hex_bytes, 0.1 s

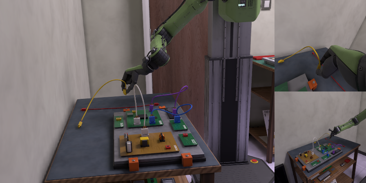R -72 364 1348, -42 89 -17, -68 -18 71, 5, tips 15 33 124, 16 62 125, 7 45 62, -10 43 55. Base. Camera 1271, -1 27 96, 100 5 0

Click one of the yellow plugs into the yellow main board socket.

82C73483592687F69EFFF800800800800800800800800800800800800800800800
